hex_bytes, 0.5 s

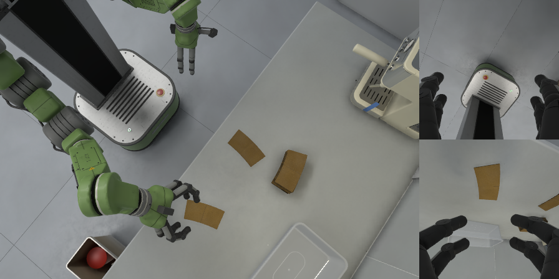R -67 760 -42, 59 79 -18, 29 0 96, 59, tips 18 -37 138, 18 37 138, -18 37 138, -18 -37 138. L -79 899 483, 0 100 0, -15 0 -99, 126, tips 18 74 147, 18 -74 147, -18 -74 147, -18 74 147. Camera 1702, -2 98 19, 100 2 0

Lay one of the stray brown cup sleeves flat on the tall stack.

9608009C880080080087A8008008008008008008008008008008008008007FCA45800800800000800800800800800800800800800800800800
